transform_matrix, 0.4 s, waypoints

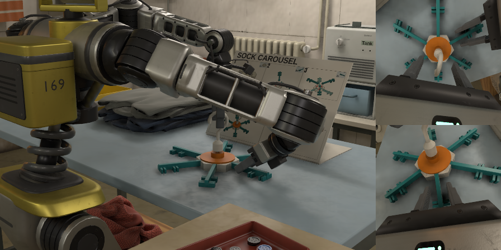R 416 -181 821, -4 77 -64, 100 4 0, 40. L 412 -88 929, 0 0 -100, -66 -75 0, 70. Base. Camera -566 -936 1269, 69 68 -26, 70 -71 0
right matrix: -0.025 0.999 -0.037 0.416 0.637 0.045 0.770 -0.181 0.770 -0.005 -0.638 0.821; gripper: 0.040
left matrix: 0.755 -0.656 0.003 0.412 -0.656 -0.755 -0.001 -0.088 0.003 -0.001 -1.000 0.929; gripper: 0.070
base: 0.000 0.000 0.000

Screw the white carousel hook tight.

right matrix: -0.025 0.999 -0.037 0.416 0.638 0.044 0.769 -0.181 0.770 -0.004 -0.638 0.821; gripper: 0.000
left matrix: 0.755 -0.656 0.003 0.412 -0.656 -0.755 -0.001 -0.087 0.003 -0.001 -1.000 0.929
